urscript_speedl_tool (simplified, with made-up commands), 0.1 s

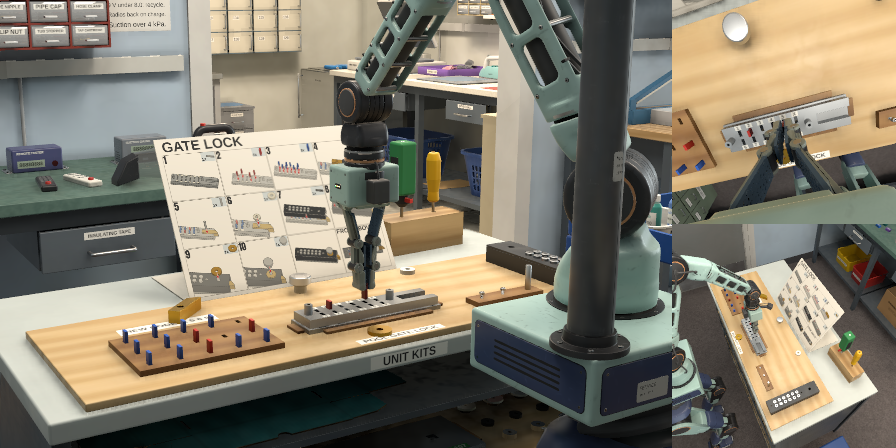R 43 440 1497, 0 100 -1, 86 0 51, 4. Base. Camera 1395, 0 23 97, 100 0 0

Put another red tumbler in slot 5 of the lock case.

speedl(in_tool([0.000, 0.000, 0.011, 0.00, 0.00, 0.00]), a=5)
rq_move(255)
set_base([0.000, 0.000, 0.00])
